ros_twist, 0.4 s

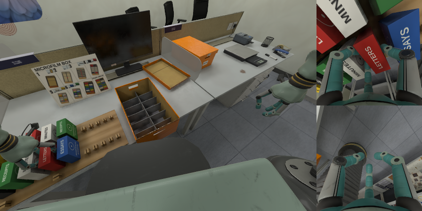R 291 -544 230, -2 1 -100, -86 -50 1, 28, tips 0 -22 147, 19 11 147, -19 11 147. L 304 484 99, 0 0 -100, 36 -93 0, 45, tips 0 37 147, 22 -17 145, -20 -17 145. Base. Head -10 52. Camera 97 -13 624, 60 -11 -79, -17 -98 0

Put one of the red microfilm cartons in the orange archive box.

right_twist: {linear: {x: 0.000, y: 0.000, z: 0.000}, angular: {x: 0.00, y: 0.00, z: 0.00}}
right_gripper: {position: 0.028}
right_thumb: {thumb_x: 0.000, thumb_y: 0.000, thumb_z: 0.000}
right_index: {index_x: 0.000, index_y: 0.000, index_z: 0.000}
right_middle: {middle_x: 0.000, middle_y: 0.000, middle_z: 0.000}
left_twist: {linear: {x: 0.001, y: 0.001, z: 0.150}, angular: {x: 0.00, y: 0.00, z: 0.00}}
left_gripper: {position: 0.030}
left_thumb: {thumb_x: 0.000, thumb_y: 0.000, thumb_z: 0.000}
left_index: {index_x: 0.000, index_y: 0.000, index_z: 0.000}
left_middle: {middle_x: 0.000, middle_y: 0.000, middle_z: 0.000}
cmd_vel: {linear: {x: 0.000, y: 0.000}, angular: {z: 0.000}}
head: {pan: 0.00, tilt: 0.00}
